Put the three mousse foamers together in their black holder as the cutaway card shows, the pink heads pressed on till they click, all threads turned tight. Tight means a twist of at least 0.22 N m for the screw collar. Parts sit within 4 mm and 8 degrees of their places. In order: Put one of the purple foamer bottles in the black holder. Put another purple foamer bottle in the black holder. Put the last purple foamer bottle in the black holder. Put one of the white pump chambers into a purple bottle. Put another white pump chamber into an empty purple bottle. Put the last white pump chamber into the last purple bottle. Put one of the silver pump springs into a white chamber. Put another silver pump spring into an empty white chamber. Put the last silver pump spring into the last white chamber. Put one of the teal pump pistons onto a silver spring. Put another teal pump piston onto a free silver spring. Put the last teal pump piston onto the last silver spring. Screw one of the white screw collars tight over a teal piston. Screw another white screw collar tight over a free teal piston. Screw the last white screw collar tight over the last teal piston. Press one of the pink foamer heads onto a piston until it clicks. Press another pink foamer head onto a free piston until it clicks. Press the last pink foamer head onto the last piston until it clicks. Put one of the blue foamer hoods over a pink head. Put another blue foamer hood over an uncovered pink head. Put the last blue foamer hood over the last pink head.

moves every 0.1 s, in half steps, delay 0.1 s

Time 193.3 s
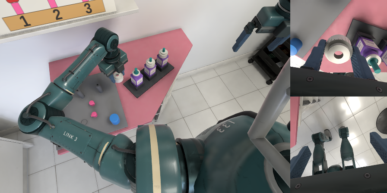C564 R588588338499600500600501503110e655544305 L469636343499600500565500576046e429595282

L582470545500468500500e548490577
L561502536500474500500e533488549
L538530523501482498500e520498526
L515534510501490498500
L504522501
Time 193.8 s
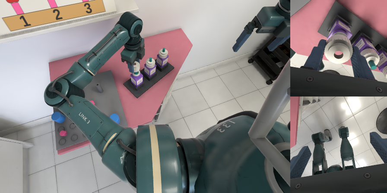C564 R588588338499600500600501503110e655544305 L487633353500600500544500590046e440594299

hold
L500502500
hold
hold
hold
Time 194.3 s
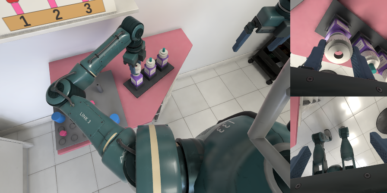C564 R588588338499600500600501503110e655544305 L487636353500600500542500591046e440595299

L500504497
L498508496501500498500
L497510498
L498508499
L500508500500490500500
L500510500500474500500
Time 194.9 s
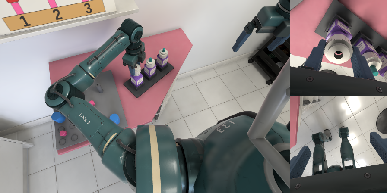C564 R588588338499600500600501503110e655544305 L487637353501600501542499591046e439596297

L500510500500466500500
L500510500500464500500
L502508501500464500500
L502508501500464500500
L500508500500464500500
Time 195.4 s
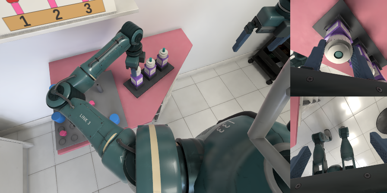C564 R588588338499600500600501503110e655544305 L487640353501600501515499599046e439597297

L500510500499464502500
L500508500499464502500
L500508500500464500500
L498508499500464500500
L498508499500466500500
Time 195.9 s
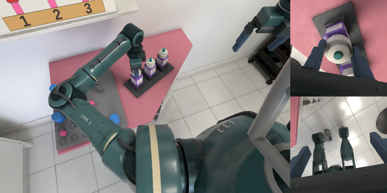C564 R588588338499600500600501503110e655544305 L487642353500600501483499598046e440599297

L500512500500476500500
L500518500
L500518500
L499500502
hold
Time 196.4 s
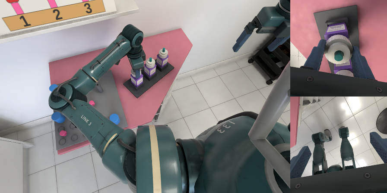C564 R588588338499600500600501503110e655544305 L487642353500600501466499594046e439600297

hold
L501500498
hold
hold
L500500500500500500510
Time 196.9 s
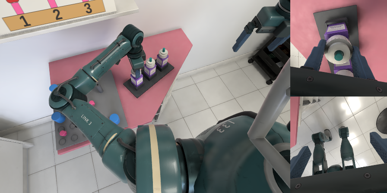C564 R588588338499600500600501503110e655544305 L487642353500600501466499594046e440600297

L500500500500500500508
hold
hold
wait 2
L502504501
L503510502500500500481
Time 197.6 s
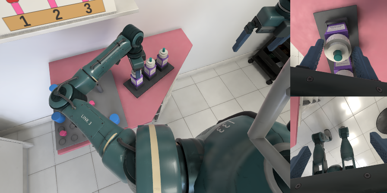C564 R588588338499600500600501503110e655544305 L487642353500600501466499594054e440600297

hold
L500504500
hold
hold
L500502500
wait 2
L500502500499520502500
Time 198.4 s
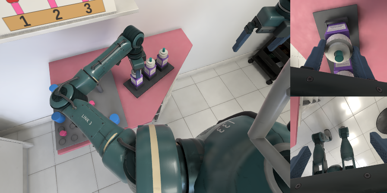C564 R588588338499600500600501503110e655544305 L487643353500600501466499594046e440600297

L500502500499556502500
L500502500500586500500
L500504500498596499500
L500504500500596500500
L500504500500596500500
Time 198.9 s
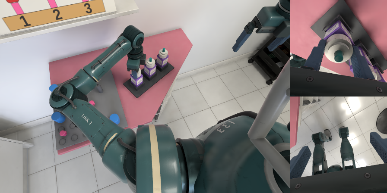C564 R588588338499600500600501503110e655544305 L488643353500600501526499597046e440600297

L499502502500596500500
L499502502499596502500
L499504502500596500500
L499504502502596501500
L499502502502596501500
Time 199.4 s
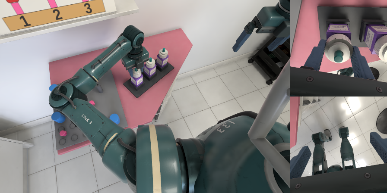C564 R588588338499600500600501503110e655544305 L488644353500600501594500535046e440599297

L499502502502596501500
L499502502500596500500
L497504500500596500500
L499502502502596501500
L499502502502598501500
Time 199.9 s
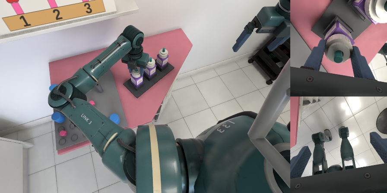C564 R588588338499600500600501503110e655544305 L488644353501600500591500459046e440598297

L499504502502596501500
L499504502502596501500
L499502502502596501500
L499502502502596501500
L499502502502596501500
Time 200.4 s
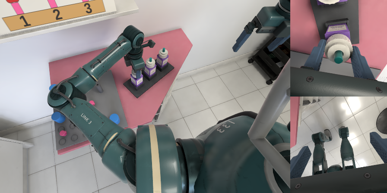C564 R588588338499600500600501503110e655544305 L488644353500600500528500404046e439598297

L499502502503596500500
L499502502503596500500
L500502503503598500500
L500502503502598501500
L500504503503596500500
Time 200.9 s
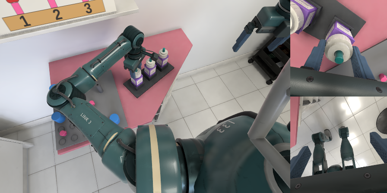C564 R588588338499600500600501503110e655544305 L487644353499600500438499421046e440597298

L500502503501596498500
L499502502501596498500
L500504500501596498500
L500504500501596498500
L500504500500596500500
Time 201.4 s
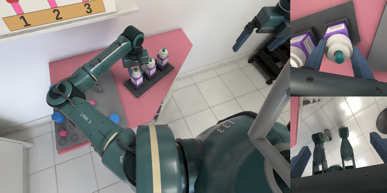C564 R588588338499600500600501503110e655544305 L487644353500600500401500487046e439597298

L500502500500596500500
L500502500500582500510
L500502500501548498508
hold
L500498500
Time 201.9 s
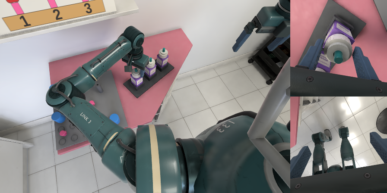C564 R588588338499600500600501503110e655544305 L487644353500600501413500549054e439597297

L500496500500484500500
L500496500500448500500
L500496500500416500500
L500498500500402500500
L500500500500400500500
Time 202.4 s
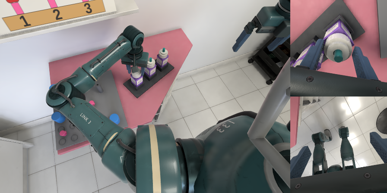C564 R588588338499600500600501503110e655544305 L487644353500600501400500509054e439597297

L501502498498402499500
L500500500498402499500
L500500500499400502500
L500500500499400502500
L500500500500400500500
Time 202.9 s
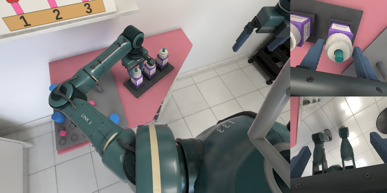C564 R588588338499600500600501503110e655544305 L487644353499600500430500428054e440599297

L500500500500400500500
L500500500500400500500
L502500501500402500500
L500500500500402500500
L501500498498400499500
